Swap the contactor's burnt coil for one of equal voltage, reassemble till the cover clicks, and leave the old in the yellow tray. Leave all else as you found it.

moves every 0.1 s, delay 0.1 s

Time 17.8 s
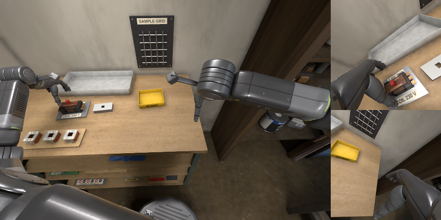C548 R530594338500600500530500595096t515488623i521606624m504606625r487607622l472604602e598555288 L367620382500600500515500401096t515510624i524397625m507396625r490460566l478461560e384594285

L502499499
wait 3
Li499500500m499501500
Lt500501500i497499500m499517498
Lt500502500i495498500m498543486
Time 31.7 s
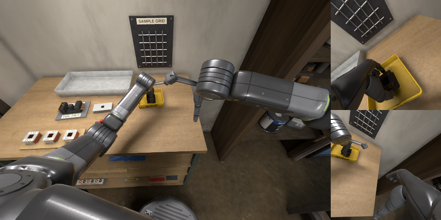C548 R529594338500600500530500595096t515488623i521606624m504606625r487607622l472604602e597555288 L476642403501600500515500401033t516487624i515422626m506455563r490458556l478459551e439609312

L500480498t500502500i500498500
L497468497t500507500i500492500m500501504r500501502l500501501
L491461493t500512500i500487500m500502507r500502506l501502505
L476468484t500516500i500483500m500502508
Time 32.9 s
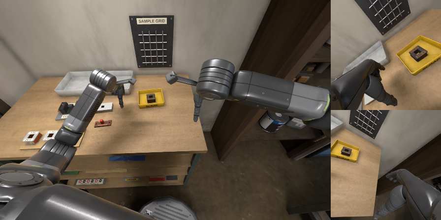C548 R529594338500600500530500595096t515488623i521606624m504606625r487607622l472604602e597555288 L442625382500600501512500401063t515506625i515401626m506456574r490460565l478461559e407610297

L452498470500501500500r500500501
L452498470500502500500
L453498470
L452499469499501501500
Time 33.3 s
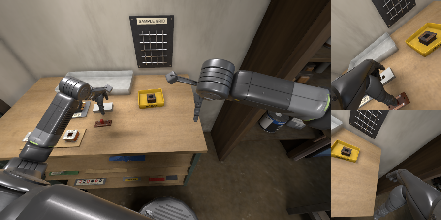C548 R530594338500600500530500595096t515488623i521606624m504606625r487607622l472604602e597555289 L419624369501600501510500400063t515506625i515401626m506456574r490460566l478461560e393608281

L452499469
L452500470500501501500
L453500470500501500500
L453501471500501500500
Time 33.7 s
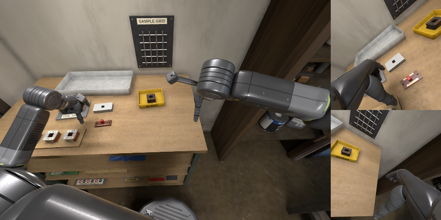C548 R530594338500600500530500595096t515488623i521606624m504606625r487607622l472604602e597555289 L399625357500600500508500400063t515506625i515401626m506456574r490460566l478461560e385606264

L453503471499501501500
L452505471499501501500
L453506471500501500500
L455510472500501500500
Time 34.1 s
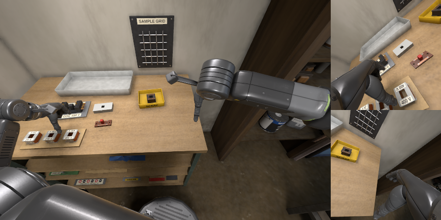C548 R530594338500600500530500595096t515488623i521606624m504606625r487607622l472604602e597555289 L379626345500600500506500400063t515506625i515401626m506456574r490460566l478461560e384606250

L460513475
L473515482499501501500
L485514490
L494509496
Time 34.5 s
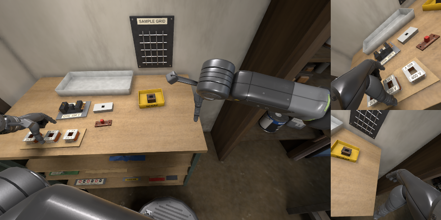C548 R530594338500600500530500595096t515488623i521606624m504606625r487607622l472604602e598555289 L364632336500600500505500400063t515506625i515401626m506456574r490460566l478461560e386607242

hold
hold
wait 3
L501498501
hold
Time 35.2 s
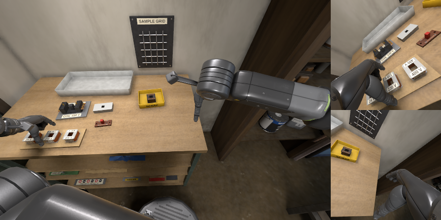C548 R530594338500600500530500595096t515488623i521606624m504606625r487607622l472604602e597555289 L363634335500600499505500400063t515506625i515401626m506456574r490460566l478461560e386607241

L501499501
hold
hold
hold
L502505501501500500500t500495500i500503500
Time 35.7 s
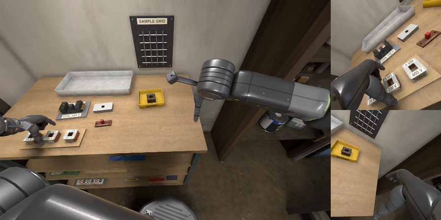C548 R530594338500600500530500595096t515488623i521606624m504606625r487607622l472604602e597555289 L363634336500600500505500400063t515506625i515401626m506456574r490460566l478461560e386607241

L502511501t500490500i500509500
L501515501t500489500i500510500
L501514500t500490499i500509499
L501511500t500490500i500509500
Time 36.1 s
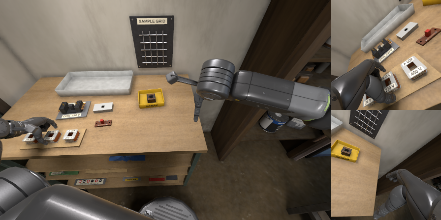C548 R530594338500600500530500595096t515488623i521606624m504606625r487607622l472604602e597555289 L363638336500600500505500400050t515497625i515409626m506456574r490460566l478461560e388608241

L501506500t500489500i500510500
Lt500489500i500512500
Lt500490500i500511500
L501499500t500501500i500501500l501500499
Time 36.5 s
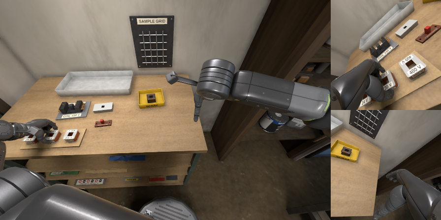C548 R530594338500600500530500595096t515488623i521606624m504606625r487607622l472604602e597555289 L363641336500600500505500400032t515485625i515421626m506456574r490460566l478461560e388609241

Lt501494499i501507499m500500498r500500498l501500498
Lt501487498i502513498m500500497r500500497l501500497
L501498500t501485497i502515497m500500497
L501491500t501481497i502518497m500500497r500500497l501500497
L501482501m500500497r500500497
L502469506t501481497m500500497l500500498
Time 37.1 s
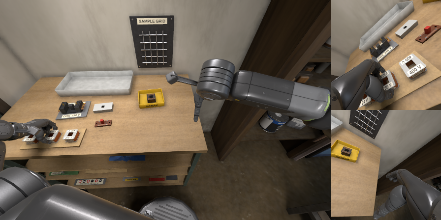C548 R530594338500600500530500595096t515488623i521606624m504606625r487607622l472604602e598555289 L364640336500600500505500400030t515485624i515423625m506456571r490460563l479461557e388609241

L502460513m500500497r500500497l500500498
L503459526500499500500
L504466538500498500500m500500497r500500497l500499498
L505477548500497500500
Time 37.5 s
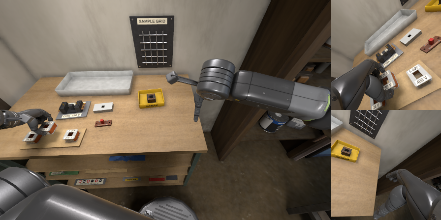C548 R530594338500600500530500595096t515488623i521606624m504606625r487607622l472604602e598555289 L364627342500600500506500400030t515484624i515423625m506456567r491460560l479461554e383604247

L505487551500497500500m500500497r499499498l500499498
L505494552500497500500
L505498553500497500500
L505502550500497500500m500499499r500499499l500499499
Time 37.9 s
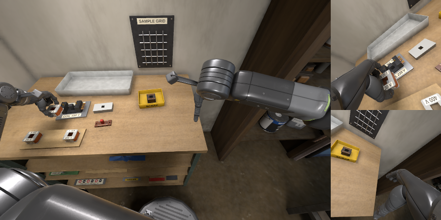C548 R530594338500600500530500595096t515488623i521606624m504606625r487607622l472604602e598555288 L366621362500600500509500400030t515484624i515423626m506456564r490459557l479460552e378596265

L504505545501497501500
L503509532
L502510518r500498499
L502507507
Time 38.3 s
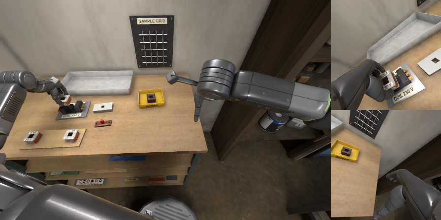C548 R530594338500600500530500595096t515488623i521606624m504606625r487607622l472604602e598555288 L367623380499600499513499401030t515484624i515423626m506455563r490459557l478459551e378588280

hold
hold
hold
hold
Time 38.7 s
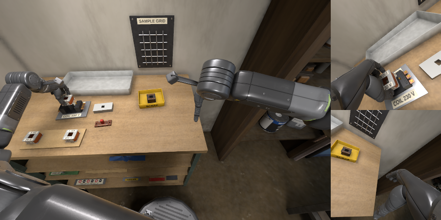C548 R530594338500600500530500595096t515488623i521606624m504606625r487607622l472604602e598555288 L367626382499600500513500401030t515484624i515423626m506455563r490457556l478459551e379589282

hold
L501498498500499500500
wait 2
L501497498
hold
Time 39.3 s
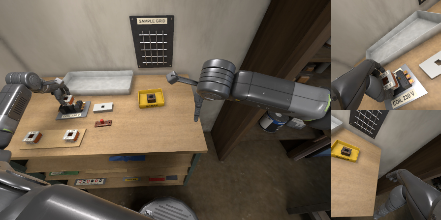C548 R530594338500600500530500595096t515488623i521606624m504606625r487607622l472604602e598555288 L367626382500600500514500401030t515484624i515423626m506455563r490457556l478459551e379589281

hold
hold
L500502499
L500506499
L500508499
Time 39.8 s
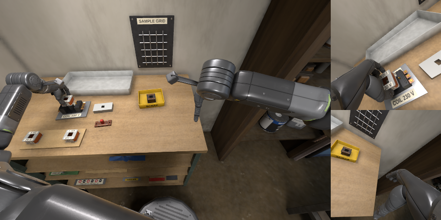C548 R530594338500600500530500595096t515488623i521606624m504606625r487607622l472604602e598555288 L367627382500600500514500401030t515484624i515423626m506455563r490457556l478459551e379589281

L500508499
L501508498
L501509498
L501510499
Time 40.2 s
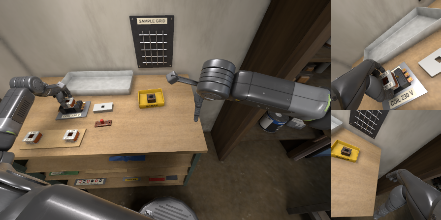C548 R530594338500600500530500595096t515488623i521606624m504606625r487607622l472604602e598555288 L367631382500600500514500401030t515484624i515423626m506455563r490457556l478459551e380591281

L501513499
L501512499
L501511499
L501507499t502482497
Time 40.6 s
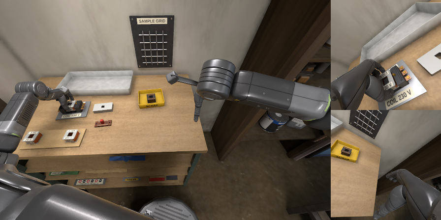C548 R530594338500600500530500595096t515488623i521606624m504606625r487607622l472604602e598555288 L367637382500600500514500401030t515484624i515423626m506455563r490457556l478459551e381593281

L501503499
hold
hold
Lt501491499i501509499
Lt499500500i500500501
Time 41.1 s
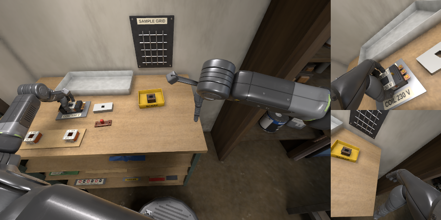C548 R530594338500600500530500595096t515488623i521606624m504606625r487607622l472604602e598555288 L367639382500600500514500401031t516485624i515423626m506455563r490457556l478459551e382594281

L500497499t500501500i500499500
L500495499t500501500i500499500
L501489499t500502500i500498500
L502482498t500503500i500498500
L506472496t500508500i500492500m500501504r500502504l500500502
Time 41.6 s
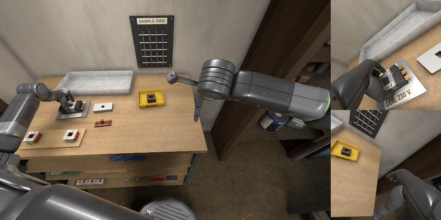C548 R530594338500600500530500595096t515488623i521606624m504606625r487607622l472604602e598555288 L367637382500600500514500401034t515487624i515420626m506455563r490457556l478459551e382594281

L512467493t500507500m500502507r500501503l500501503
L526472487t500504500m500501509r500502507l501502506
L540484480
L547493476m500499504r500500504l500500503
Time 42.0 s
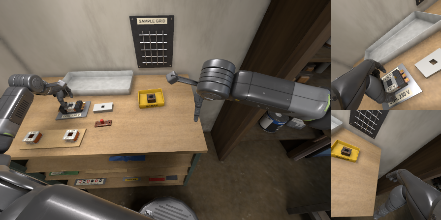C548 R530594338500600500530500595096t515488623i521606624m504606625r487607622l472604602e598555288 L372626379499600500514500401044t515494625i515413626m506457569r490458560l478460554e379591278

L548496476500501499500m500500502r500500502l500500502
L548498476m500500502r500500502l500500502
L548500476
L547504477
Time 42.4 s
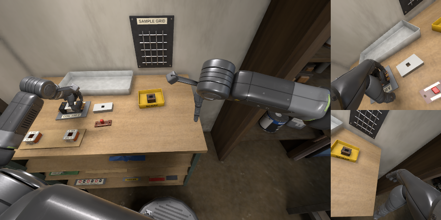C548 R530594338500600500530500595096t515488623i521606624m504606625r487607622l472604602e597555289 L391624370500600500513500401044t515494624i515412626m506457574r490459564l478460558e380596271

L547508477r500501501
L541514480500501500500
L534520484
L522522489
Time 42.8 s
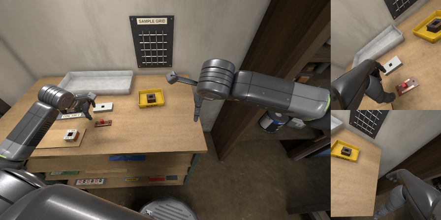C548 R530594338500600500530500595096t515488623i521606624m504606625r487607622l472604602e597555289 L409627361500600501513501401044t515494624i515412626m506457574r490460566l478461559e382602267

L510518495
L503510498
hold
hold
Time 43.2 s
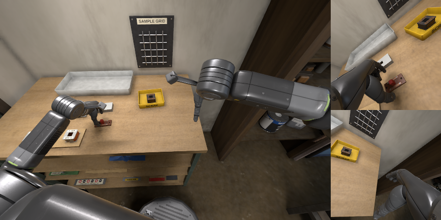C548 R530594338500600500530500595096t515488623i521606624m504606625r487607622l472604602e597555289 L415635358500600500513500401044t515494624i515412626m506457574r490460566l479461559e385606264

hold
L502502501t500495500i500503500
L503506501500499500500t500490500i500509500
L502509501t500489500i500510500
L501509500t500490500i500510500
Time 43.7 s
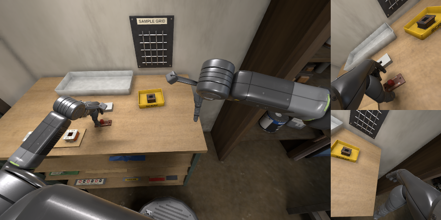C548 R530594338500600500530500595096t515488623i521606624m504606625r487607622l472604602e597555289 L416637358500600500513500401038t515490625i515416626m506457574r490460566l479461559e386607265

L501508500t500491500i500511500
L501507499t500491500i500513500
L501504499t500491500i500514500
L501502499t500490500i501513500
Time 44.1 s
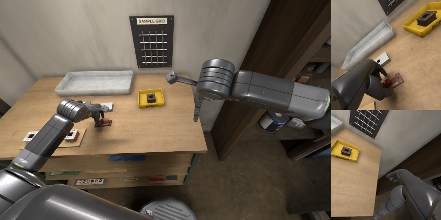C548 R530594338500600500530500595096t515488623i521606624m504606625r487607622l472604602e597555289 L416641358500600500513500401020t515478625i515430626m506457574r490460566l479461559e387608264

Lt500489500
Lt500497499i501506498
L500499500t500493498i501511497m500500498r500499498l500500499
Lt501489496i502515495m500500497r500500497l501500497
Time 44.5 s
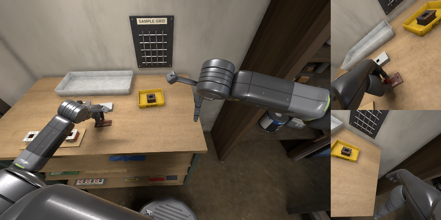C548 R530594338500600500530500595096t515488623i521606624m504606625r487607622l472604602e597555289 L416641358500600500513500401004t515468625i516441626m506457574r490460566l479461559e387608263

Lt501487496m500500497
L501497499t501486496m500500497r500500497
L501491499m500500497r500500497l500500498
L500483500m500500497l500500498
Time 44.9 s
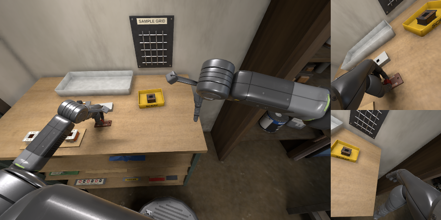C548 R530594338500600500530500595096t515488623i521606624m504606625r487607622l472604602e597555289 L416641358500600500513500401003t515468624i516444625m506456571r490460563l479460556e387608263

L496470502m500500497r500500497l500499498
L491460504
L481457509t502487496m500500497r500499497l500499498
L472461513
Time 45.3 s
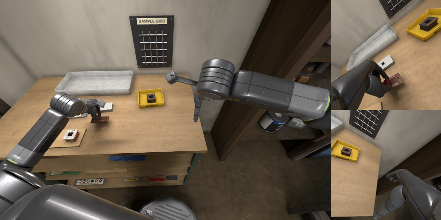C548 R530594338500600500530500595096t515488623i521606624m504606625r487607622l472604602e597555289 L414631359500600500513500401003t515468624i516444626m506456568r490460559l479460554e384604267

L463471517m500500497l500499498
L458480520m500500497r499499498
L455489522
L453494522
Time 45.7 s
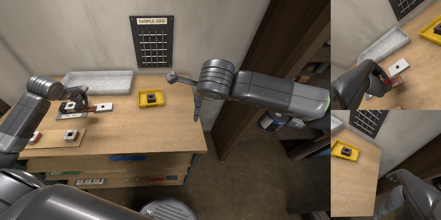C548 R530594338500600500530500595096t515488623i521606624m504606625r487607622l472604602e597555289 L400619366500600500513500401003t515468624i516444626m507456564r490459557l478459552e380597272

L453499522m500499499r500498499l500500499
L454501522
L457504520
L461506518
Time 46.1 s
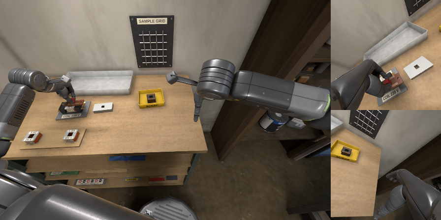C548 R530594338500600500530500595096t515488623i521606624m504606625r487607622l472604602e598555289 L380618376501600500513500401003t515468624i516444626m507455563r490457556l478458551e378591277

L473509512
L484509507
L494506502
hold
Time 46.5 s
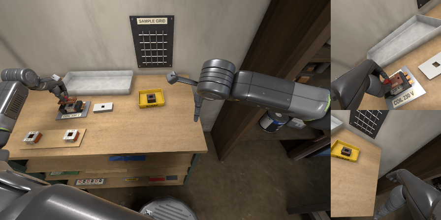C548 R530594338500600500530500595096t515488623i521606624m504606625r487607622l472604602e598555288 L368622382500600500513500401003t515468624i516444626m507455563r490457556l478458551e379588282

hold
hold
L501499499
L501500500500499500500
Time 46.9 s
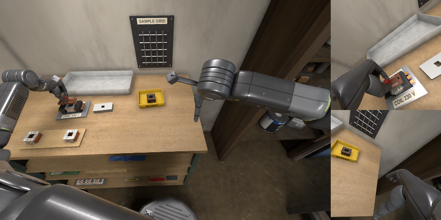C548 R530594338500600500530500595096t515488623i521606624m504606625r487607622l472604602e598555288 L367623382500600500513500401003t515468624i516444626m507455563r490457556l478458551e379589282

L501502501500497500500
L501504501500497500500
L501506500
L501506499
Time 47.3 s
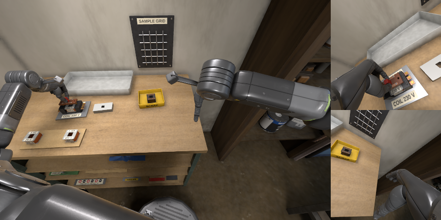C548 R530594338500600500530500595096t515488623i521606624m504606625r487607622l472604602e598555288 L367625383500600500516500401003t515468624i516444626m507455563r490457556l478458551e380589282

L501506498
L501506499
L500505499
L501503499
